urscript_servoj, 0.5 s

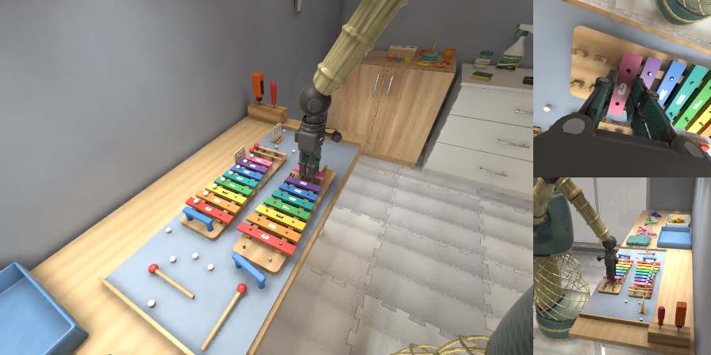R joints 138 19 8 114 -40 -30 22, 669 -274 87, 0 0 -100, -12 99 0, 25. Torso joints 593. Base. Camera 371 293 581, 50 -58 -64, -78 -62 -5
servoj([2.4013, 0.3275, 0.1343, 1.9933, -0.7027, -0.5236, 0.3877])
rq_move(198)
set_torso([0.593])
set_base([0.000, 0.000, 0.0000])

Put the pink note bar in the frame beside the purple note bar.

servoj([2.3949, 0.3243, 0.1365, 1.9890, -0.7020, -0.5219, 0.3882])
rq_move(215)
set_base([0.000, 0.000, -0.0001])
